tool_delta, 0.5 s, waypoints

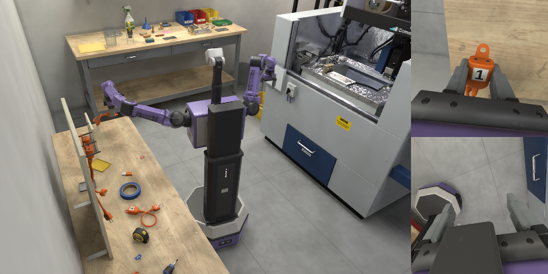R 501 1070 2134, 0 100 0, 95 0 32, 94. L -644 1136 1834, -6 100 4, 39 6 -92, 39. Base. Camera 1240, 1 59 81, 100 -2 0

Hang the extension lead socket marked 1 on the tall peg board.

R500500500 L502491437508474567490 B500500500
